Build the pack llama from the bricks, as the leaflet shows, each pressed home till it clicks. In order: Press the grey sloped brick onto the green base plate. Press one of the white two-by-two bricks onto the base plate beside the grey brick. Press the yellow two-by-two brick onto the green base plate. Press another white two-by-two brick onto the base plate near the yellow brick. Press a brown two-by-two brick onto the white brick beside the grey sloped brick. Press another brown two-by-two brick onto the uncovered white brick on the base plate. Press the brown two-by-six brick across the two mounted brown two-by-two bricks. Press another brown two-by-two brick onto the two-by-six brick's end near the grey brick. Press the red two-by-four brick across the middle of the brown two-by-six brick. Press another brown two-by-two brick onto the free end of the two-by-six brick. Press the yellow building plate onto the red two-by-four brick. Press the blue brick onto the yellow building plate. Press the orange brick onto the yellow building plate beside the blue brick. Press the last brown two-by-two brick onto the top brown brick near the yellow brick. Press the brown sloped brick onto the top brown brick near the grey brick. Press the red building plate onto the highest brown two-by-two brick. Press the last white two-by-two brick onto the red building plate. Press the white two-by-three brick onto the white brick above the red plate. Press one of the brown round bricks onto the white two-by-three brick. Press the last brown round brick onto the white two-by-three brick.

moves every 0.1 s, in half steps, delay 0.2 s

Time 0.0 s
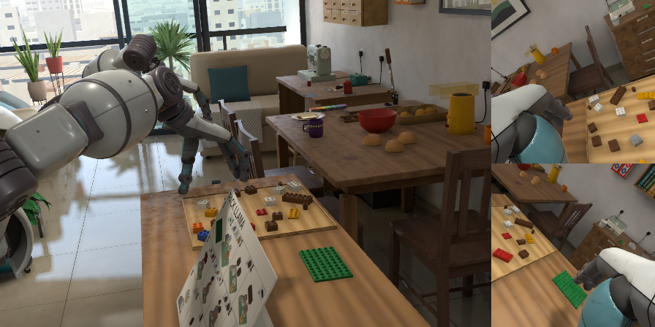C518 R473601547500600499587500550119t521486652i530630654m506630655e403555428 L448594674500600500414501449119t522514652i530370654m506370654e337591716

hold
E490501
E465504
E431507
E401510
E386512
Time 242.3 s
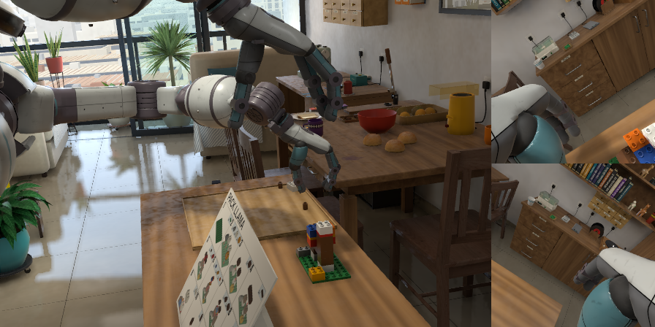C518 R508546458500600499598500519119t521486652i530630654m506630655e399489371 L535624593500600501402501482047t521475653i534409654m509408655e420574662

L494516618500494500500e446500535
L495520616500494500500e451500530
L497518616500494500500e452498527
L495520615500494500500e456498524
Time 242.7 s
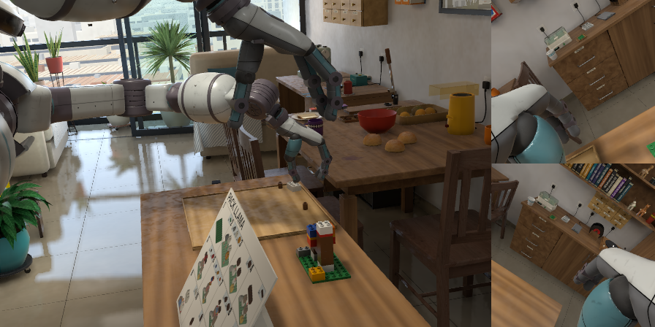C518 R508546457500600499598500519119t521486652i530630654m506630655e399489371 L534625614500600501402501478047t521475653i534409654m509408655e408573671

L495522616500494500500e459500521
L493528616500494500500e463502518
L495528615500494500500e466504515
L495530615500494500500e473504512
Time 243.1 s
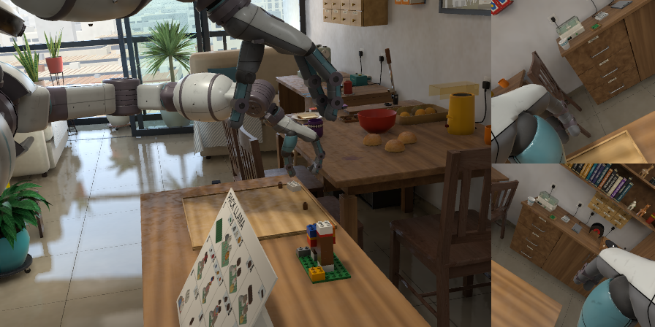C518 R508546457500600499598500519119t521486652i530630654m506630655e399489371 L533629638500600500403500474047t521475653i534409654m509408655e399573676

L496530613501494498500e476506509
L496530613501494498500e481504507
L493538611500494500500e487508505
L495540610e493510501
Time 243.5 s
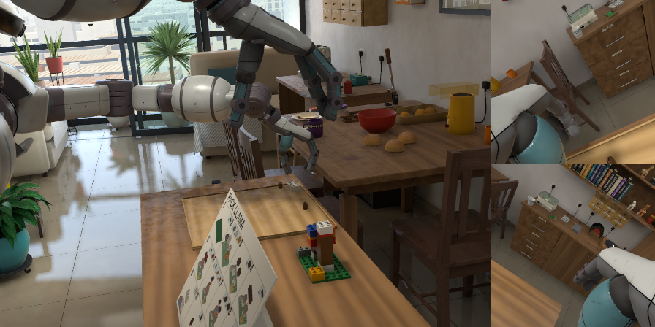C518 R508545457500600499598500519119t521486652i530630654m506630655e399489371 L532636666500600500405500470047t521475653i534409654m509408655e393573678

L496540608501496498500e498512499
L496542604503494499500
L494548585
L497544565
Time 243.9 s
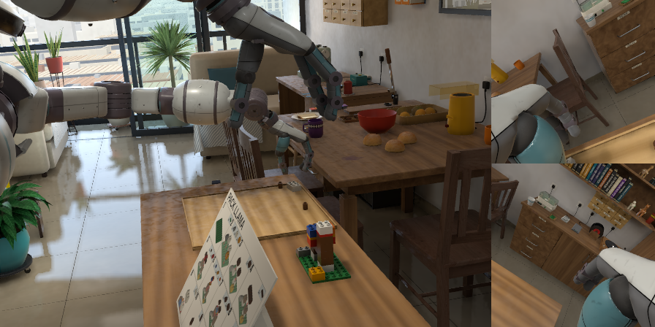C518 R508545457500600499598500519119t521486652i530630654m506630655e399489371 L531643686500600499405499467047t521475653i534409654m509408655e392575678

L499534539501498498500
L500526520
hold
L500504500
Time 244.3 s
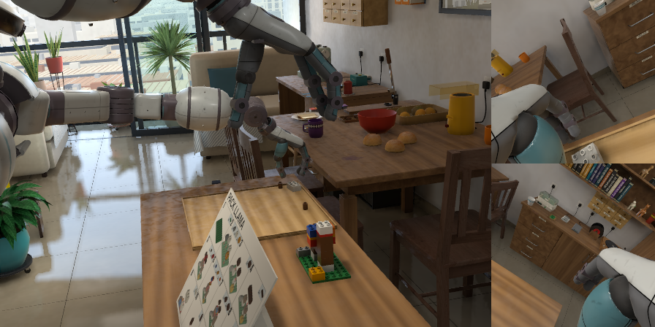C518 R508546458500600499598500519119t521486652i530630654m506630655e399489371 L530652703500600500406500465047t521475653i534409654m509408655e394579677

hold
hold
L500508500
L500518500
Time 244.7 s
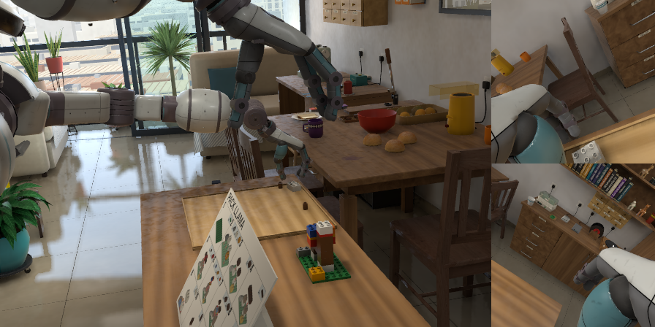C518 R508546457500600499598500519119t521486652i530630654m506630655e399489371 L530654704500600500407500464047t521475653i534409654m509408655e394580677

L502530501
L502534501
L500528500
L500518500500500500500
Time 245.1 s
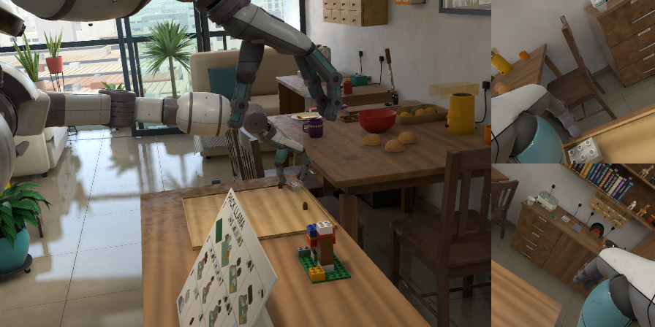C518 R508546457500600499598500519119t521486652i530630654m506630655e399489371 L530658704500600500407500464047t521475653i534409654m509408655e394581676

hold
L500504500
hold
hold
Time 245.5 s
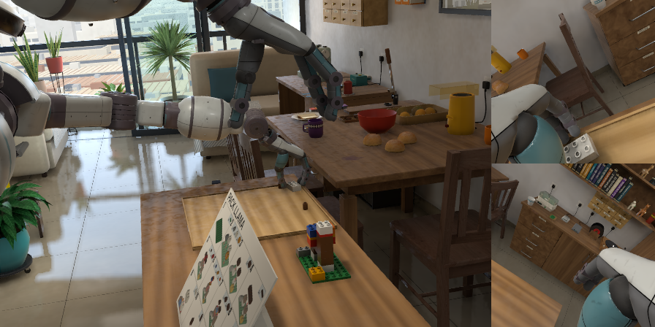C518 R508545457500600499598500519119t521486652i530630654m506630655e399489371 L530662704500600500407500464047t521475653i534409654m509408655e395583675

L499498502t500497500i500503500m500504500
Lt500495500i500504500m500505500
Li500504500m500505500
Lt500496500i500504500m500505500
Lt500497500i500504500m500505500
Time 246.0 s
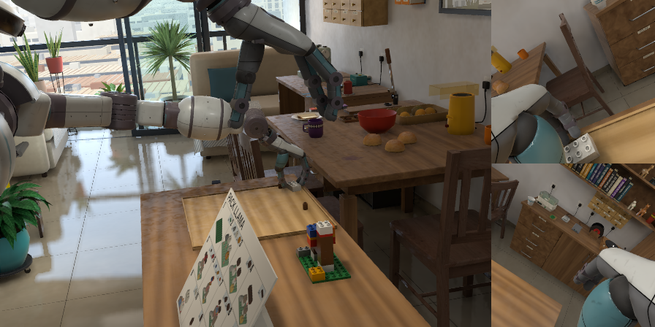C518 R508546457500600499598500519119t521486652i530630654m506630655e399489371 L530661704500600500407500464040t522472653i533412654m509413655e395583675

Lt500497500i500504500m500505500
Lt500497500i500504500m500505500
Lt500497500i500504500m500506500
Lt500502500i500504500m500500499
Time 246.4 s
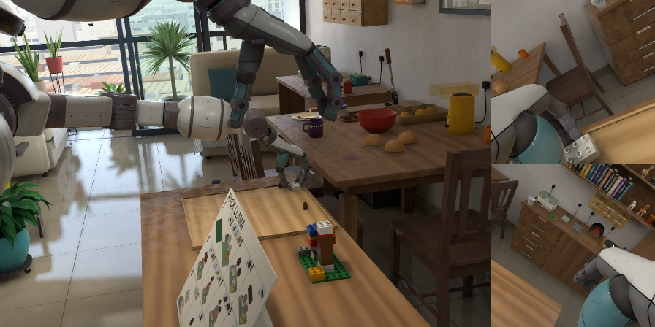C518 R508546457500600499598500519119t521486652i530630654m506630655e399489371 L530661704500600500407500464031t522469653i533417654m509418655e395583675

Lt500496500i500501500m500503499
L499500502t501485496i499505498m500507497
Lt502474493i499509497m499512496
Lt502473492i499511497m499513495
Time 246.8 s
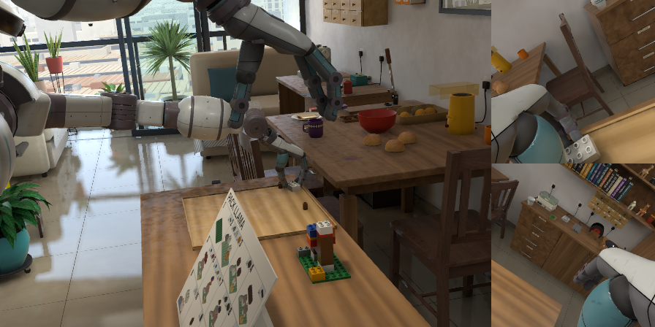C518 R508546457500600499598500519119t521486652i530630654m506630655e399489371 L530661704500600500407500464029t522469653i534419655m509420655e395583675

Li499512496m499514494
L499494497e501490503
L499484493
L501474474t502474492i498512497m499514495
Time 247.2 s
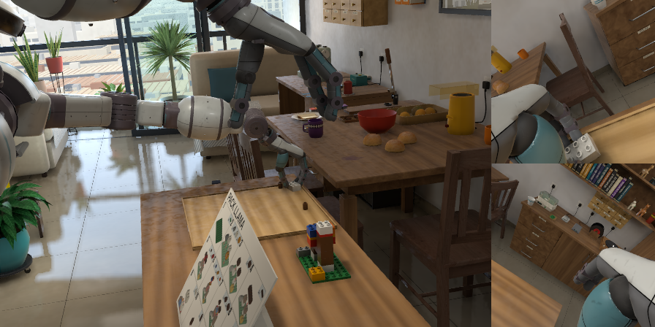C518 R508546457500600499598500519119t521486652i530630654m506630655e399489371 L530661705500600500407500464026t522466653i534419654m509421654e395583675

L504472444500502500500
L506468417500504500500
L505466399499506502500
L504466392499506502500e500486504
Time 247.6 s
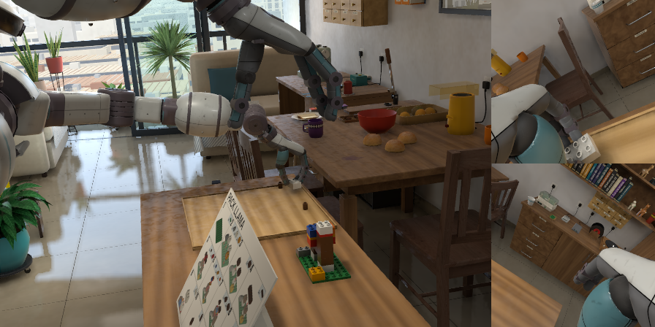C518 R508546458500600499598500519119t521486652i530630654m506630655e399489371 L530656697500600500406500465026t522466653i533420654m509421655e394581677

L505468390499506502500e504484502
L505468390e509488500
L507468389500506500500e513494495
L505470390499506502500e517496492
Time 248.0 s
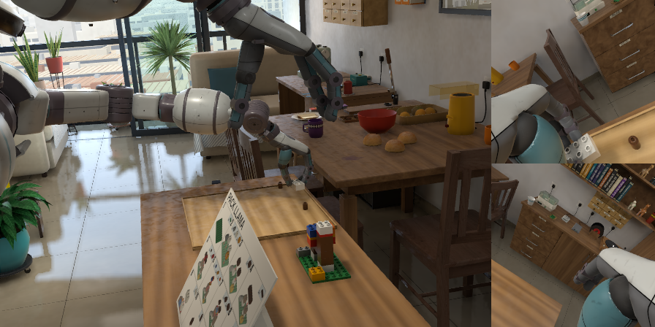C518 R508546457500600499598500519119t521486652i530630654m506630655e399489371 L531650677500600501405500469026t522466653i533420654m509421655e393578678

L507466391499506502500e522494490
L505470390499506502500e527496488
L506472388499508502500e531500486
L505470390e534500483
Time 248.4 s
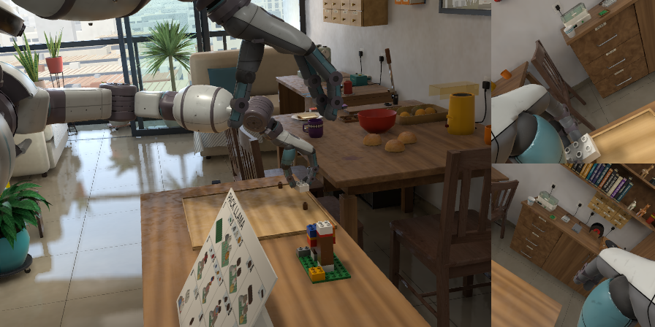C518 R508546457500600499598500519119t521486652i530630654m506630655e399489371 L532643651500600501404500473026t522466653i533420654m509421655e396577676

L505472390500506500500e537498482
L506472388500508500500e541496479
L506472388499508502500e545496474
L506474388499506502500e549498470
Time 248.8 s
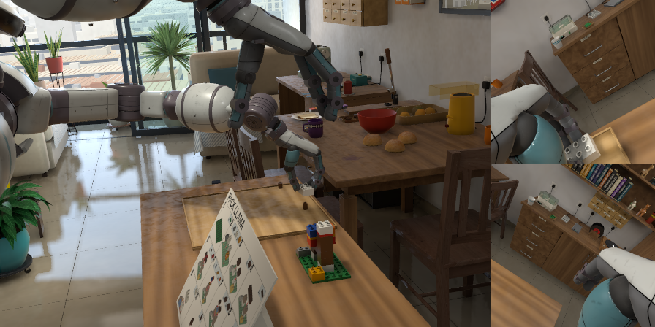C518 R508546457500600499598500519119t521486652i530630654m506630655e399489371 L533637628500600501403500477026t522466653i533420654m509421655e403576673

L506476388499506502500e550498468
L506476388500506500500e552500464
L506476388500506500500e553498461
L504478387499506502500e557498458
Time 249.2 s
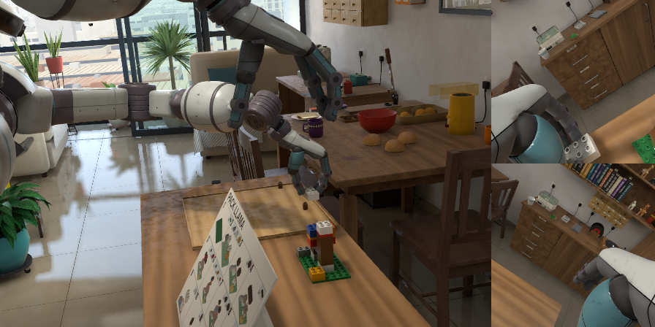C518 R508546457500600499598500519119t521486652i530630654m506630655e399489371 L534632605499600501402499482026t522466653i533420654m509421655e413576667

L504480387499506502500e559498454
L506484388500506500500e558500450
L506486388500504500500e556500445
L503496398500504500500e552504445
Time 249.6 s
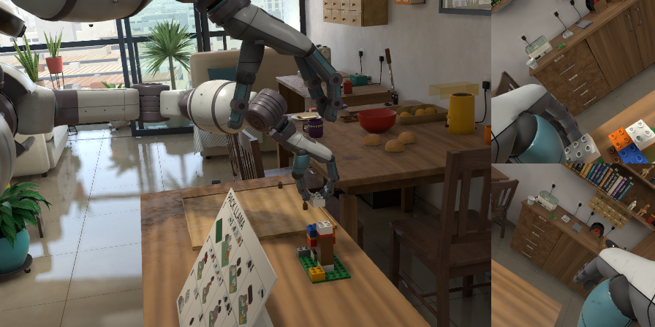C518 R508546457500600499598500519119t521486652i530630654m506630655e399489371 L535627581499600501401499486026t522466653i533420654m509421655e424576658

L505502414500504500500e544506452
L502512439e532510464
L501516465e516510479
L501512487
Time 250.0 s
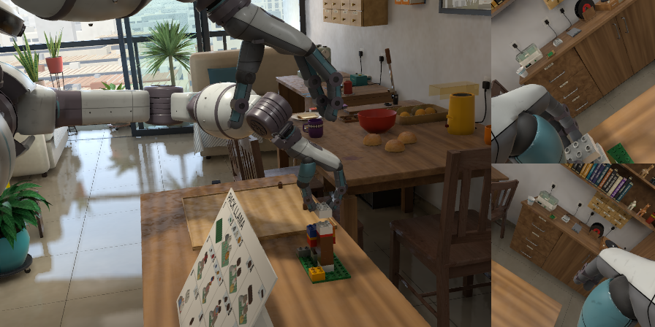C518 R508546457500600499598500519119t521486652i530630654m506630655e399489371 L536626563499600501401499488026t522466653i533420654m509421655e435576647

L502506496
hold
hold
hold
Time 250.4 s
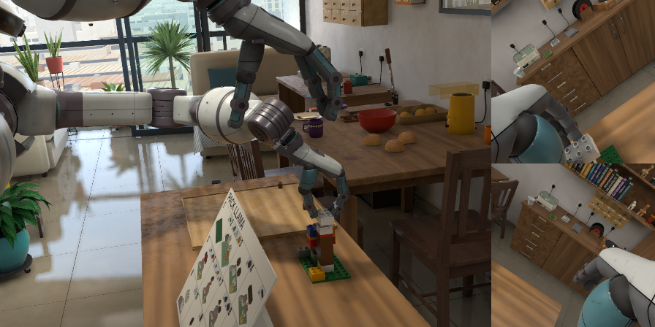C518 R508546458500600499598500519119t521486652i530630654m506630655e399489371 L537629558499600501401499488026t522466653i533420654m509421655e438578644

L498502499501500498500
L496504500502500496500
L497508501503502495500
L501510503
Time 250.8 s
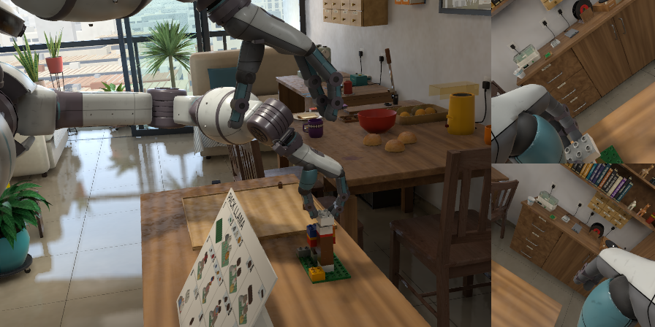C518 R508546457500600499598500519119t521486652i530630654m506630655e399489371 L537629558500600501401500489026t522466653i533420654m509421655e438578644

L503510503
L505510503
L504510502
L500512500
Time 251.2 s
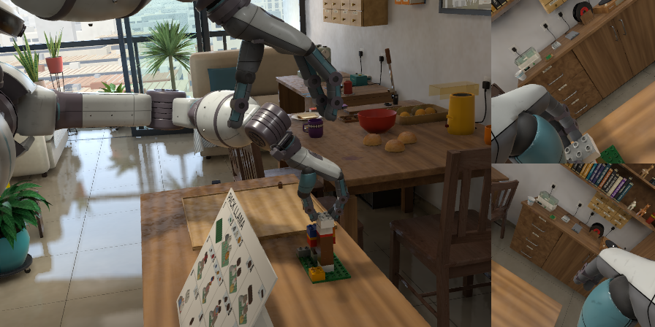C518 R508546457500600499598500519119t521486652i530630654m506630655e399489371 L537631558502600502401502489026t522466653i533420654m509421655e437579645

L498516499
L498520499
L498524499
L497524501
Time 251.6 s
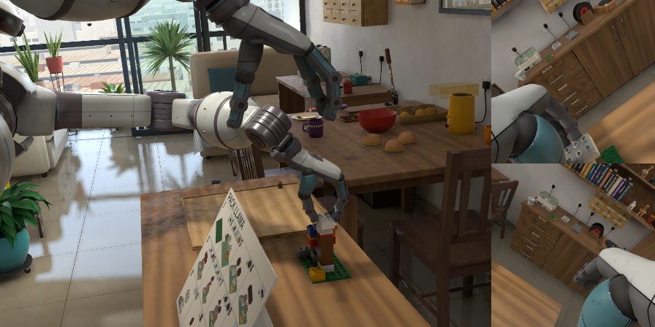C518 R508545457500600499598500519119t521486652i530630654m506630655e399489371 L537632558502600502401502489026t522466653i533420654m509421655e437580645

L497526501
L503502499500500500500
L502502501501500503500
hold
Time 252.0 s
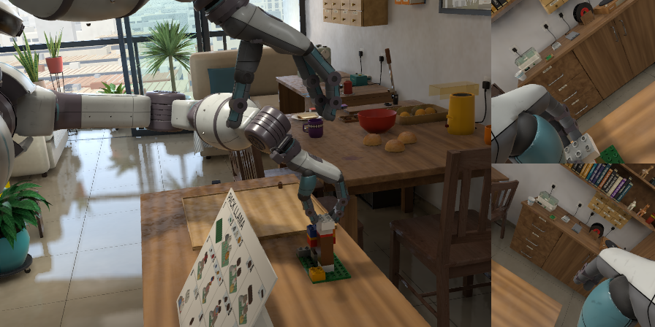C518 R508545457500600499598500519119t521486652i530630654m506630655e399489371 L537632558503600502401503489026t522466653i533420654m509421655e437580645

hold
hold
hold
L498504499t502475493i499511497m499513495
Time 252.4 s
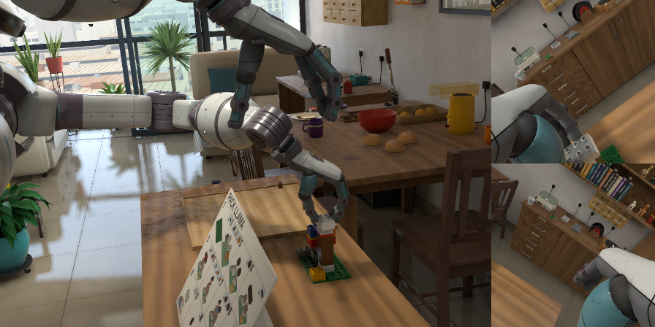C518 R508546457500600499598500519119t521486652i530630654m506630655e399489371 L537632558502600502401502489026t522466653i533420654m509421655e437580645

L498502499t501488498i499505499m499506498
Lt500501500i499500500m500501500
Li500499500m500499500
hold
Lt500500499i500499500m500499500
L500498500t500501500i500499500m500499500
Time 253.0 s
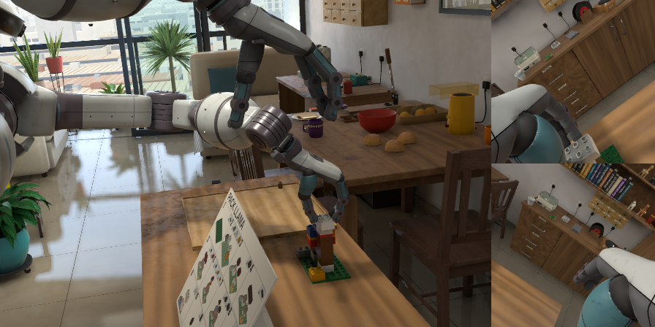C518 R508546457500600499598500519119t521486652i530630654m506630655e399489371 L537632558502600502401502489030t522468653i533418655m509419655e437580645

L500488500499500502500t500505500i500495500m500494500
L500474500t500507500i500493500m500490499
L502470501497500501500t500504500i500495500m500493499
L501474503497500503500m500497500
R500502500 L499486502t500499500
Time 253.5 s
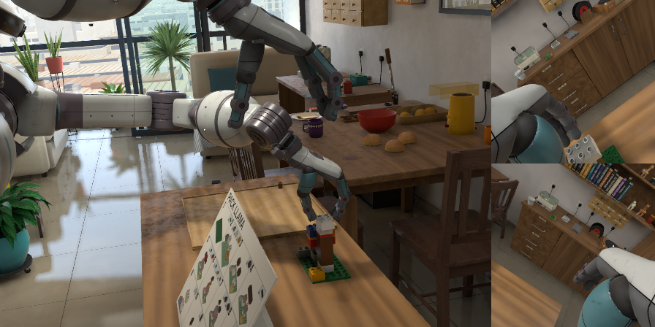C518 R508546457500600499598500519119t521486652i530630654m506630655e399489371 L537629558501600502401501489039t522473653i533413655m509413655e437579645

L500494500m500501500
hold
hold
hold
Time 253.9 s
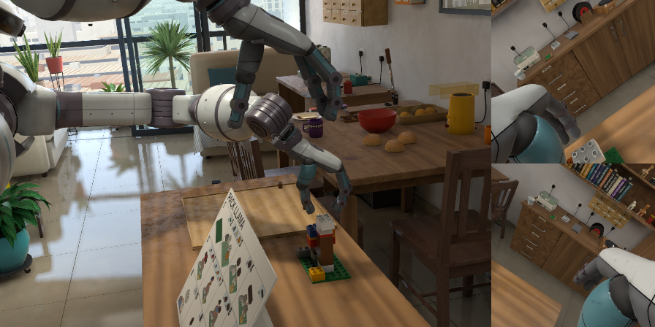C518 R508546457500600499598500519119t521486652i530630654m506630655e399489371 L537626558500600500401500489043t522474653i533411655m509410655e437578645

Lt499504501i499494501m499505497
Lt499516503i496482503m498521484
Lt500528502i495468501m498532463
Lt501530499i492472498m500527453
Lt501524496i493479495m501512463
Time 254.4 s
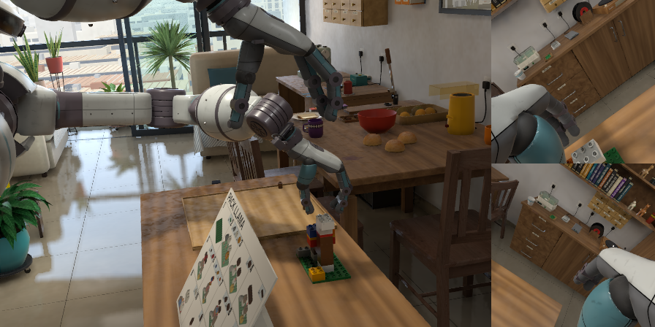C518 R508546457500600499598500519119t521486652i530630654m506630655e399489371 L537626558500600500401500489048t521479654i532403657m508419649e437578645

Li494490497m501502477
Lm501501490
Lm500500495
Lt500499500i500501500m500500498
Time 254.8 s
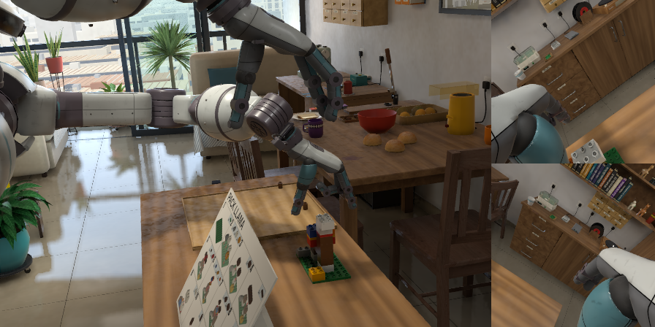C518 R508546457500600499598500519119t521486652i530630654m506630655e399489371 L537626558500600500401500489083t522512653i523371653m508445598e437578645

L500494504t500495501i500504501
L500488513498498499500t499492501i499506501
L500486524t499490501i499506500e488488516
L498492537500498500500t500490500i500506499e484488521
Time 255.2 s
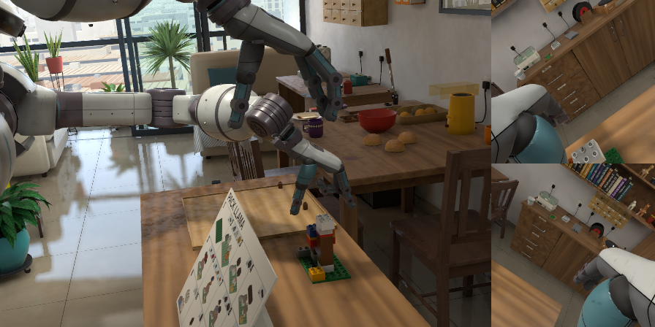C518 R508546457500600499598500519119t521486652i530630654m506630655e399489371 L537626558500600501401500489080t522511652i522376655m508445593e437578645

L500494548t500490500i500504498e477490527
L499500559500498500500t500490500e472496531
L499504570t500489500i500504499e465498537
L499510574500498500500t500489500i500507500e464502536
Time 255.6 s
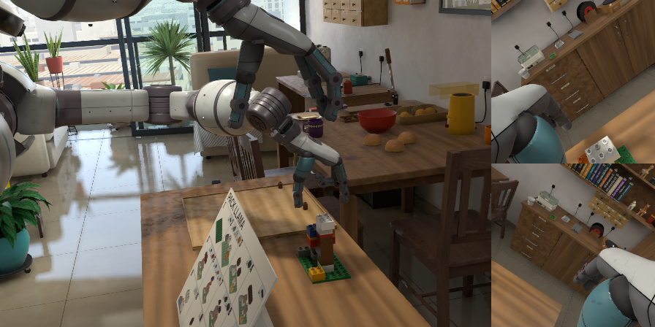C518 R508546457500600499598500519119t521486652i530630654m506630655e399489371 L537623565500600500401500488062t522498653i522388656m508445593e434576649

L500510577500496500500t500489500i500510500e462500535
L498514576500496500500t500490500i500510500e463502533
L498518576500496500500t500491500i500510500e461504533
L500518577500496500500t500491500i500511500e462502531
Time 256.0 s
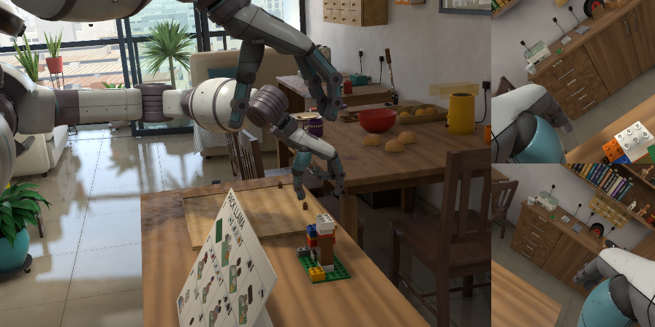C518 R508546457500600499598500519119t521486652i530630654m506630655e399489371 L537625581500600500401500486045t521485653i522395655m508445593e426575657

L500518577500496500500t500492500i501511500e462502529
L499522574500496500500t500491500i501511500e463504527
L499522574500496500500t500500499i500503500e465504523
L500520577500496500500t501491498i501511498m500500497e465502523
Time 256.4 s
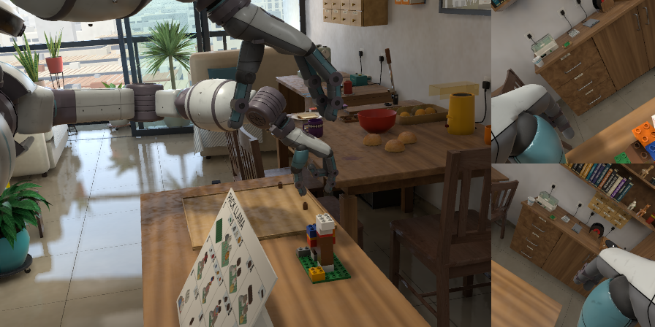C518 R508546457500600499598500519119t521486652i530630654m506630655e399489371 L536628597500600500401500483027t521474653i522408655m508446593e418576663

L499522574500496500500t500499500i500502500m500500499e468502522
L499524574t500498501i500502501m500500501e468504521
L499524574500496500500t500502501i500498501e469504519
L501524575t501490498i502511498m500500498e470502517
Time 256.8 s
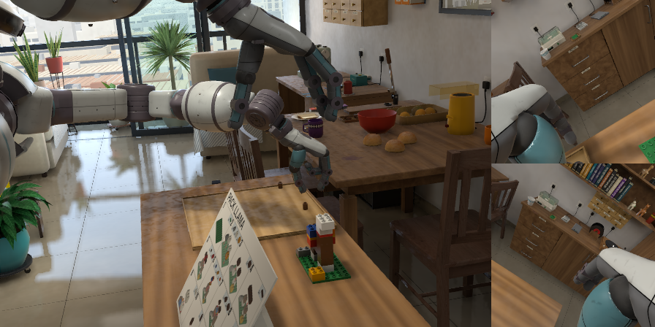C518 R508546457500600499598500519119t521486652i530630654m506630655e399489371 L536633612500600500402500481015t522467652i523418654m508446591e411577668

L500530572500496500500t500498500i500501500m500500501
L500526572501496498500m500500501
L498528572501496498500
L498530572500496500500
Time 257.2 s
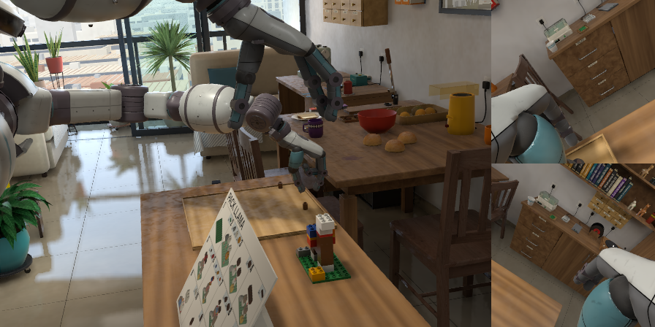C518 R508546457500600499598500519119t521486652i530630654m506630655e399489371 L536638628500600500402500479009t522463652i524422654m508446592e405577671

L499532570e481502509
L500532566500498500500e483500508
L499528559501498498500
L498530547
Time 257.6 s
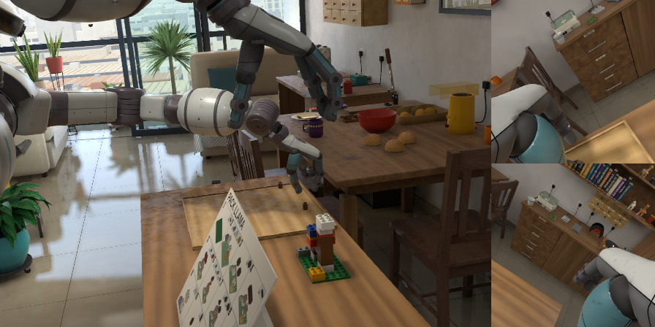C518 R508546457500600499598500519119t521486652i530630654m506630655e399489371 L535645643500600499403500476014t522466653i523417655m508446593e401579674

L500524538501498498500
L500522529
L501520518
L500514509
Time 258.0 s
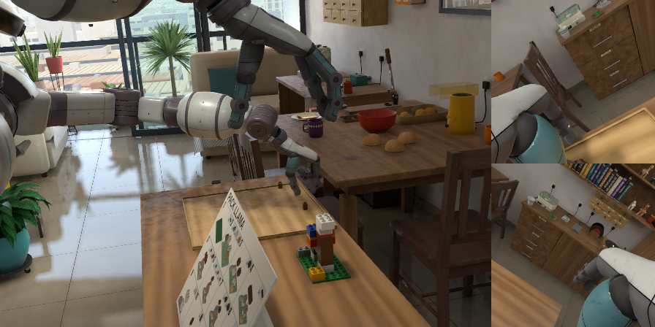C518 R508546457500600499598500519119t521486652i530630654m506630655e399489371 L535650653500600500403500475015t522466653i523417655m508446593e399580674

L500508504
L499504502
hold
hold
